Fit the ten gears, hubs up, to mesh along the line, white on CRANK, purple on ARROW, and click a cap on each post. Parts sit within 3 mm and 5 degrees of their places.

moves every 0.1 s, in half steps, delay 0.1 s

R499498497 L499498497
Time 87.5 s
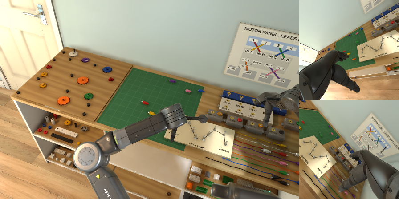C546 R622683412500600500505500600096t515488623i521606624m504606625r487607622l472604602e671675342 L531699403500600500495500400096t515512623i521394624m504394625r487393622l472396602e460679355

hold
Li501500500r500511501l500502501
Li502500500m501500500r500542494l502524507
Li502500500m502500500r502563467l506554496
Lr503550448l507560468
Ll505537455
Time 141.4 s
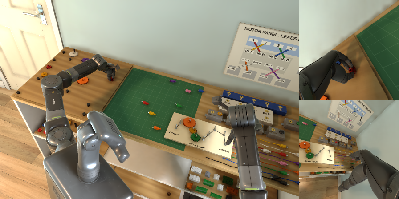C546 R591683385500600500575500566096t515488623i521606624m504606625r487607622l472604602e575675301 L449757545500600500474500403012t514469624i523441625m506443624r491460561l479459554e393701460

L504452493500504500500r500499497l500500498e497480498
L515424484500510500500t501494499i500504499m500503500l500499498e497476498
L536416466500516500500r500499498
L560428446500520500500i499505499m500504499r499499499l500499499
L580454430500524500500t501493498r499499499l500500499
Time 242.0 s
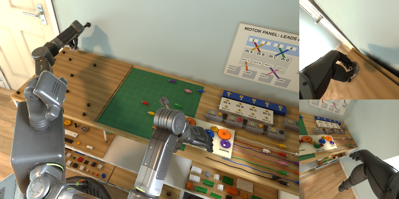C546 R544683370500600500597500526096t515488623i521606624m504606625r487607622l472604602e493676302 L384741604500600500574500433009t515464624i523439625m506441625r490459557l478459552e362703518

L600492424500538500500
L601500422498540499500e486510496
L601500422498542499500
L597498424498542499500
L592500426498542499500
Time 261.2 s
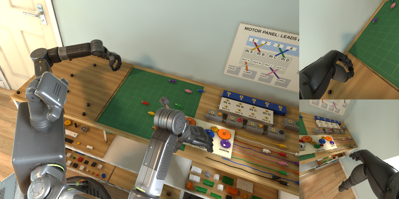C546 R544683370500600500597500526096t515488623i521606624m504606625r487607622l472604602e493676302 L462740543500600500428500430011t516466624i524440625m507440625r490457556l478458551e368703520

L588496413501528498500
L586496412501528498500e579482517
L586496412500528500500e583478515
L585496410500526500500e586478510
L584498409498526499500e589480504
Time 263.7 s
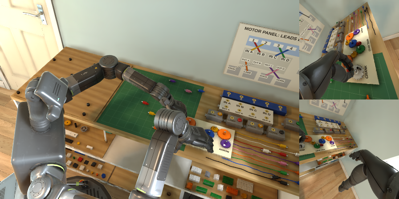C546 R544683370500600500597500526096t515488623i521606624m504606625r487607622l472604602e493676301 L546745449500600500400500492011t516466624i524440625m507440625r490457556l478458551e457695494

L497504501
hold
hold
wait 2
L496498502
L495498504
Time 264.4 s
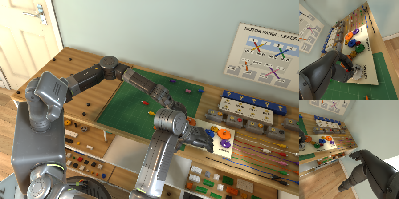C546 R544683370500600500597500526096t515488623i521606624m504606625r487607622l472604602e493676301 L546746449500600500400500493011t515466624i524440625m506440625r490457556l478458551e457696494

hold
hold
hold
L498508499
L498518499
L497520501
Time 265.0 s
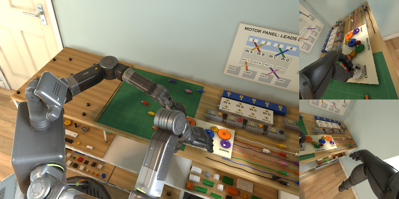C546 R544683370500600500597500526096t515488623i521606624m504606625r487607622l472604602e493676301 L546748449500600500400500493011t515466624i524440625m506440625r490457556l478458551e457697494

L499514502
L499508502
L498508499
L498508499
L497510501
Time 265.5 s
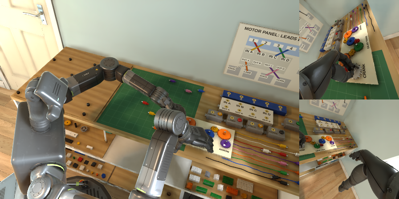C546 R544683370500600500597500526096t515488623i521606624m504606625r487607622l472604602e493676301 L546751449500600500400500492011t515466624i524440625m506440625r490457556l478458551e457698494

L497506501
hold
hold
Lt501495498m500504498
Lt500498500i500501500m500501500
Lt500501500i500499500m500499500
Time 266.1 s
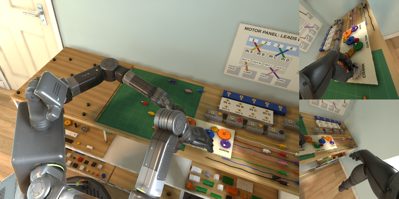C546 R544683370500600500597500526096t515488623i521606624m504606625r487607622l472604602e493676301 L546752450500600500400500493011t515466624i524440625m506440625r490457556l478458551e457699494

L497496501t500501500i500499500m500499500
L497490501t500502500i500498500m500498500
L498482499t500503500i500497500m500498500
L503476499500500496500t500502500
L509476501500500493500i500498500m500498500r500501502l500501501
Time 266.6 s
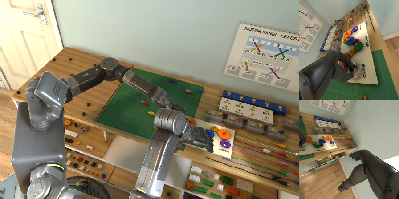C546 R544683370500600500597500526096t515488623i521606624m504606625r487607622l472604602e493676301 L546750449501600500400501493017t515470624i524437625m506437625r490457556l478458551e457698494

L514482504500500488500t500501500r500502505l501503503e500492500
L518490505500500486500r500501504l501502506
L514496504500500488500r501503504l501502505
L508500503500500493500r500502504l500500502
L502502501l500500502
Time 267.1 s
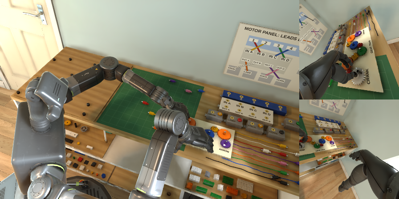C546 R544683370500600500597500526096t515488623i521606624m504606625r487607622l472604602e493676302 L550748450509600501401509493019t515470624i524436625m506435625r490460562l478461556e457698494

L500508500r500500502
L497516501r500500502
L497524501l501500502
L497534501t501501501r500499501
L499540502r500499501
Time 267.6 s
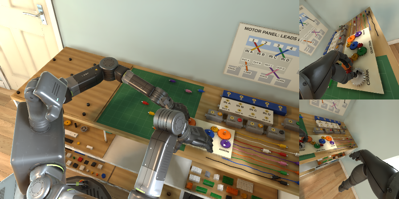C546 R544683369500600500596500526096t515488623i521606624m504606625r487607622l472604602e493676302 L550749450510599500401510493018t514469623i524436625m506435625r490460565l479461559e457699494

hold
L500534504t502503502
L500516504t502504502
L500498504t502505502
L494492501502500504500t502506502
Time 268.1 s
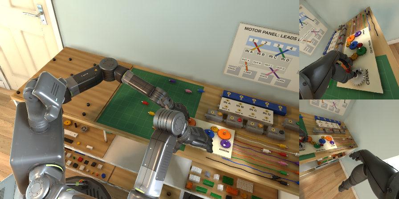C546 R544684370500600500597500526096t515488623i521606624m504606625r487607622l472604602e493676302 L550749450509600500401509493018t515469624i524436625m506435625r490460566l479461559e457699494

L487492499501500506500
L476496497500500512500t501505501
L475502498499500513500t500502500
L482514498498500511500t499498499
L491524499e502504497
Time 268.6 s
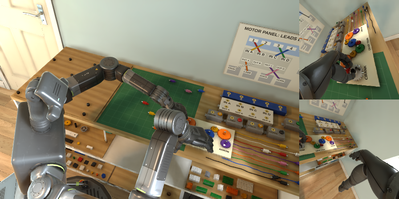C546 R544683369500600500597500526096t515488623i521606624m504606625r487607622l472604602e493676302 L546750450501600500400501493023t516473625i524436625m506435625r490460566l479461559e457698494

L496520500
L497510501
hold
hold
hold
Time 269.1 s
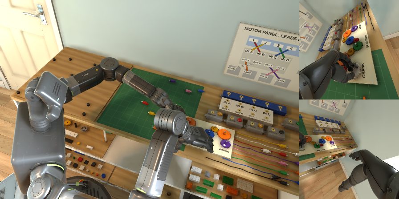C546 R544683370500600500597500526096t515488623i521606624m504606625r487607622l472604602e493676301 L546753450500600500400500493021t515472625i524436625m506436625r490460566l479461559e457699494

Lt500497500i500503500m500503500
Lt500495500i500505500m500505500
Lt500495500
Lt500496499i499502499m500502499
Lt500493498i499503499m500503498r500500497l500500498
hold
L497496501i499504499m500504499r500500497l501500497
L497492501t500494498r500500497
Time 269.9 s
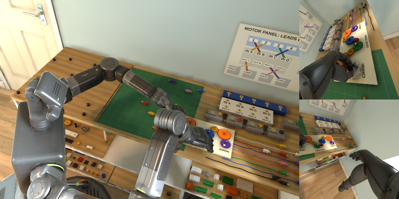C546 R544683370500600500597500526096t515488623i521606624m504606625r487607622l472604602e493676301 L546753450500600500400500493011t515466624i524440625m506439625r490460563l479461558e457699494

L497490501r500500497l501499498
Lr500500497l500500498
Lt500493498r500500497l500500498
Ll500500498
Lr500499497l500499498
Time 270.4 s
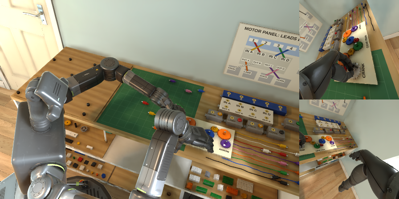C546 R544683370500600500597500526096t515488623i521606624m504606625r487607622l472604602e493676301 L546753450500600500400500493011t515466624i523440625m506439626r490460559l479460554e457698494

hold
Lt500497499i500502499m500502499r500500499
Lt500501500i500501500m500501500r500501501l500501501
L500490500i500499500m500499500
L497486501t500501500i500498500m500498500r500500501
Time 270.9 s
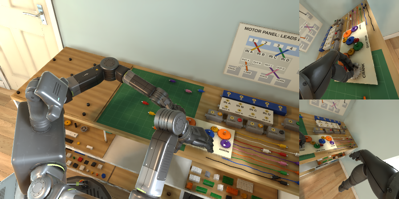C546 R544683370500600500597500526096t515488623i521606624m504606625r487607622l472604602e493676301 L546752450500600500400500493013t515467624i524440625m506439626r490460558l478460553e457698494

L497472501t500502500i500497500m500497500
L497454501t500503500i500496500m500496500r500500501l500500501
L485444519500496500500t500509500i500491500m500492499r500500502l500500502
L461450551500492500500t500509500i500491500m500492499
L438466584500486500500t500507500m500494500r500499504e440482561
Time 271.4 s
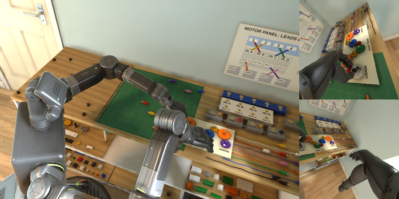C546 R544684369500600500597500526096t515488623i521606624m504606625r487607622l472604602e493676301 L545743452500600500400500491026t515473624i524432625m506432625r491460560l478460555e454694497

L426482598500482500500t500504500r500500504l500500502e426488569
L423494603500480500500r500500504e420496567
L422498605500478500500e416502563
L424498601499478502500r499500502l501500502
L421498599501478503500
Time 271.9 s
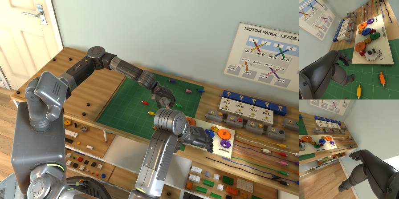C546 R544683370500600500597500526096t515488623i521606624m504606625r487607622l472604602e493676302 L527740475501600500403501475036t515479624i524428625m506428625r491460565l478460557e433693513

L418498600501476503500r500500501
L419498598500474500500l500500501
L419498598500474500500
L417498594500472500500e409504525
L415498593502472501500
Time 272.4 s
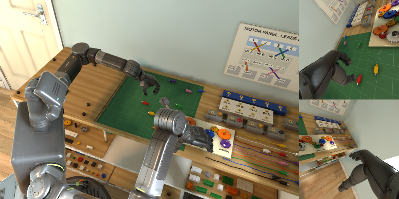C546 R544683370500600500597500526096t515488623i521606624m504606625r487607622l472604602e493676302 L507740500500600500410500456036t515479624i524428625m506428625r490460566l479461559e410696522

L414496592502472501500
L413498589502472501500
L410498587499470502500
L408498586499470502500
L404496584500470500500
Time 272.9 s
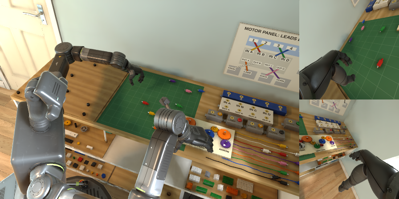C546 R544683370500600500597500526096t515488623i521606624m504606625r487607622l472604602e493676302 L486740522500600500424500435036t515479624i524428625m506428625r490460566l479461559e388699524

L404496581502470501500
L400498579502468501500
L400498576500468500500
L397498572500468500500e423520480
L394496570500468500500e428524478
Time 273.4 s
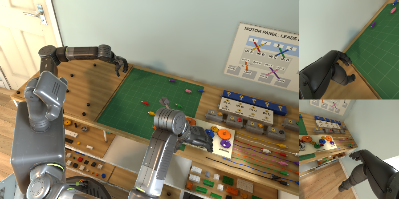C546 R544683370500600500597500526096t515488623i521606624m504606625r487607622l472604602e493676302 L462740542500600500443500418036t515479624i524428625m506428625r490460566l479461559e367703520

L395496566502470501500
L393496565502470501500
L389498563502470501500
L389496560500470500500
L387496556500470500500e444520465
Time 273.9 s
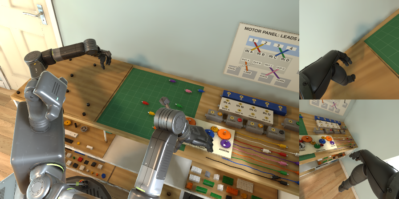C546 R544683370500600500597500526096t515488623i521606624m504606625r487607622l472604602e493676302 L436740558500600500467500406036t515479624i524428625m506428625r490460566l479461559e351708512

L386498553500472500500e451522465
L385498551502472501500
L384496550502474501500
L383494547500474500500
L381498546500474500500e465510469
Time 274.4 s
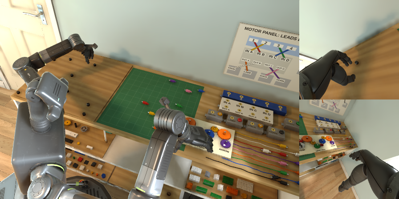C546 R544683370500600500597500526096t515488623i521606624m504606625r487607622l472604602e493676302 L407740571500600500489500401036t515479624i524428625m506428625r490460566l479461559e339711503

L382498544500476500500e472510473
L382498541502476501500e476508475
L383498540501478503500e479506477
L381496538502478501500
L381496538500480500500
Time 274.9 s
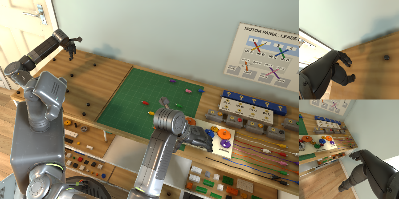C546 R544683370500600500597500526096t515488623i521606624m504606625r487607622l472604602e493676302 L378740582500600500510500400036t515479624i524428625m506428625r490460566l479461559e333714497

L382502537500484500500
L383508535502488501500
L400522531502492501500
L422538522e495516490
L451548514e500524496
